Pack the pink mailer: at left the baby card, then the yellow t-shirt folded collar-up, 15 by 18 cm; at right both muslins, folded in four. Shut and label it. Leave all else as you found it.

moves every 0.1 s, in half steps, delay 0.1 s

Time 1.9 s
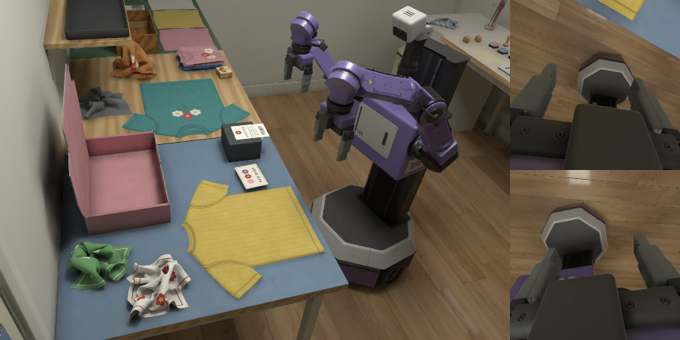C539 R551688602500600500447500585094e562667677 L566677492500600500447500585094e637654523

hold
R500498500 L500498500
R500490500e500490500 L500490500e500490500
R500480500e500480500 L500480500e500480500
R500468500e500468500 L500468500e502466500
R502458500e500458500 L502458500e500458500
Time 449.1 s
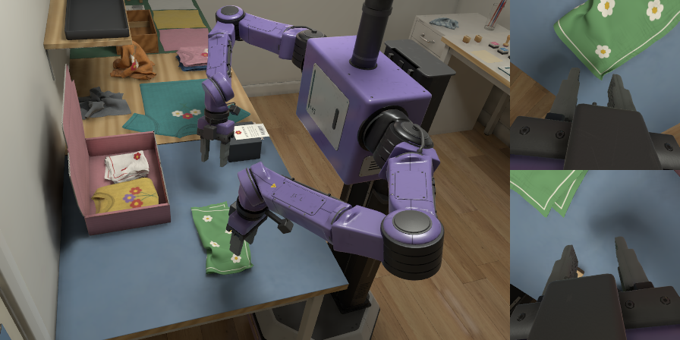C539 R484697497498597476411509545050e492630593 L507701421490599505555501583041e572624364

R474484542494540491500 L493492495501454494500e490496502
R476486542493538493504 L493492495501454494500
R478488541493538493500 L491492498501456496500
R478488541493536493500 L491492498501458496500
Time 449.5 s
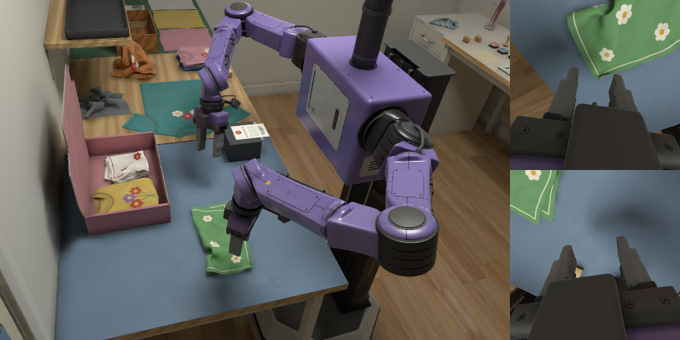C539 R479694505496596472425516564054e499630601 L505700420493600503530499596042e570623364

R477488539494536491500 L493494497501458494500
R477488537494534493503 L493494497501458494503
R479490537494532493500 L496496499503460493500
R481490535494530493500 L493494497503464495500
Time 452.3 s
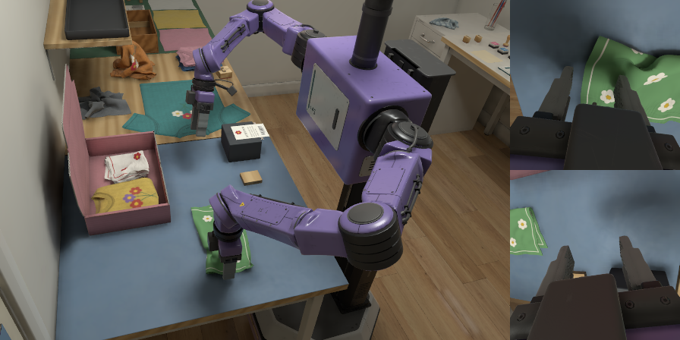C539 R470690521490594466466529590060e514630614 L499719418499600503476497597054e557627369

L500518500
L500512500
hold
L502506500
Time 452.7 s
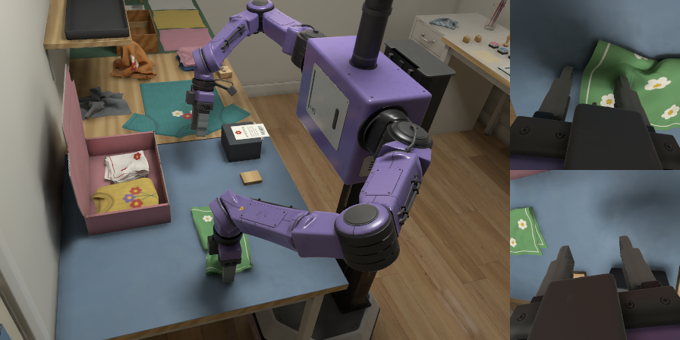C539 R470690521490594466466529590060e514630614 L499721418499600503476497597054e557628369

hold
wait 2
L502506500500500500496
L500506502
L501506504500500498494
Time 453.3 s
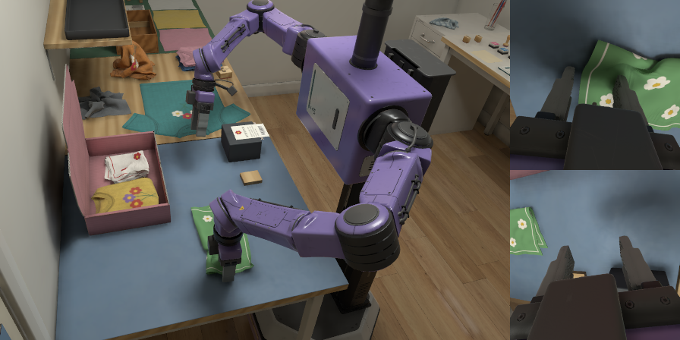C539 R470690521490594466466529590060e514630614 L499721418499600503476497597051e557628369

L499506506e496508501
L499506504500500500495
L499506506
L499506504500500500493
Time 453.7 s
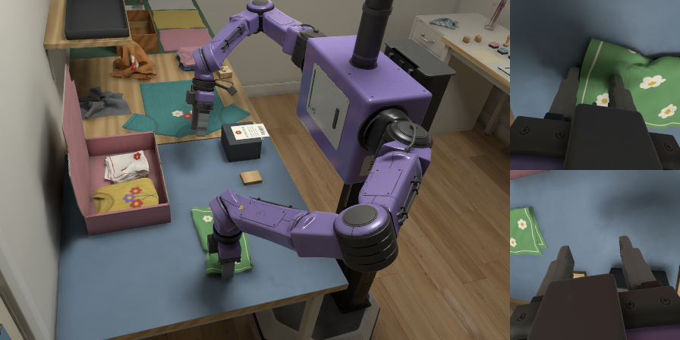C539 R470690521490594466466529590060e514630614 L498721419499600503477497597040e557629369

L499506506
L499506506500500498496
L499506506500500500500
L499506506502500500495
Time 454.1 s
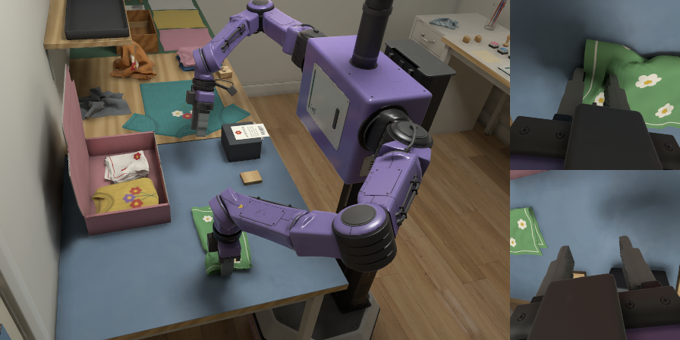C539 R470690521490594466466529590060e514630614 L498721420499600503477496597029e556629369

L499506506
L499506506502500500495
L499506506
L499506506502500500495
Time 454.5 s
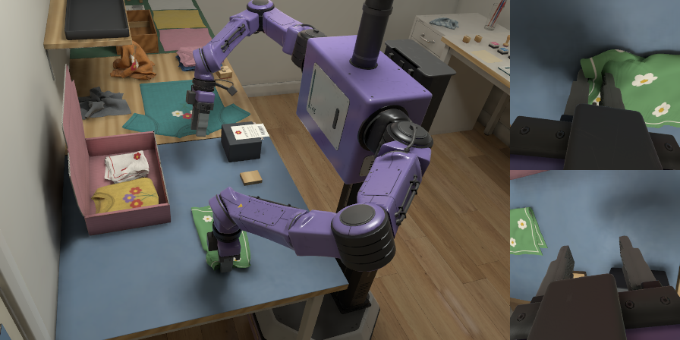C539 R470690521490594466466529590060e514630614 L498721421499600505477495597019e555629370

L500506508
L500506508502500500494
L498506509
L498506509502500500496
